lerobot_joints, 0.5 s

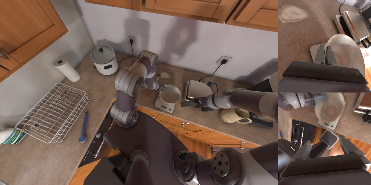R joints -7 10 0 131 37 42 113, 350 -64 297, 1 41 -91, 70 -66 -29, 94. L joints 10 28 57 90 137 47 29, 499 150 92, 67 -39 -63, -23 -92 33, 12. Torso joints 872. Camera -5 42 820, 38 31 -87, 63 -78 0
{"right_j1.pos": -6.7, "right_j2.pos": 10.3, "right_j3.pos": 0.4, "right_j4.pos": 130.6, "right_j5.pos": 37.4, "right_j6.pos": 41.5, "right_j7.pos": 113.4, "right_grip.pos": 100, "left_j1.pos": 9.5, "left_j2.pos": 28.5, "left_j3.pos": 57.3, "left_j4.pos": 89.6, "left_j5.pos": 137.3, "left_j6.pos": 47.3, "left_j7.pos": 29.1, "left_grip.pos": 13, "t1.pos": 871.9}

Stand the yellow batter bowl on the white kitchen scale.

{"right_j1.pos": -6.7, "right_j2.pos": 10.3, "right_j3.pos": 0.4, "right_j4.pos": 130.7, "right_j5.pos": 37.5, "right_j6.pos": 41.5, "right_j7.pos": 113.4, "right_grip.pos": 100, "left_j1.pos": 9.8, "left_j2.pos": 30.5, "left_j3.pos": 57.4, "left_j4.pos": 88.2, "left_j5.pos": 136.8, "left_j6.pos": 48.1, "left_j7.pos": 29.4, "left_grip.pos": 0, "t1.pos": 872.0}
